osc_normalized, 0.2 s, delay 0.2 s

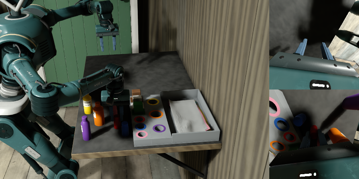R 418 -301 872, -1 0 -100, -100 4 1, 26. L 407 128 1005, 0 0 -100, -100 -4 0, 49. Base. Camera 405 -1355 1608, 7 86 -50, 99 -10 -3

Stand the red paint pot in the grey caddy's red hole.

[0.000, 0.002, 0.114, -0.005, -0.013, 0.001, 0.60, 0.000, 0.000, 0.000, 0.000, 0.000, 0.000, 0.11, 0.000, 0.000, 0.000]
